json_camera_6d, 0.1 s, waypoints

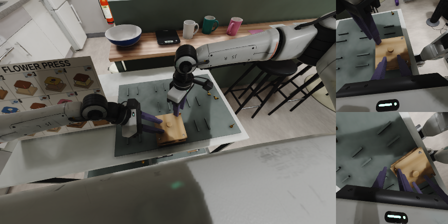R 51 -8 535, 1 54 84, -56 70 -45, 38. L -36 64 496, 65 30 70, 19 83 -53, 38. Base. Head -10 57. Camera 527, 0 -54 -84
{"right": {"position": [0.051, -0.008, 0.535], "rotation": [0.831, 0.466, -0.304, -0.556, 0.701, -0.446], "gripper": 0.038}, "left": {"position": [-0.036, 0.064, 0.496], "rotation": [0.735, -0.476, -0.483, 0.190, 0.828, -0.528], "gripper": 0.038}, "base": [0.000, 0.000, 0.000], "head": [-0.183, 1.002]}

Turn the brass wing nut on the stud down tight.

{"right": {"position": [0.048, 0.000, 0.530], "rotation": [0.833, 0.466, -0.299, -0.554, 0.700, -0.451], "gripper": 0.007}, "left": {"position": [-0.037, 0.071, 0.506], "rotation": [0.748, -0.474, -0.464, 0.192, 0.824, -0.533], "gripper": 0.038}, "base": [-0.001, 0.000, 0.001], "head": [-0.181, 1.000]}
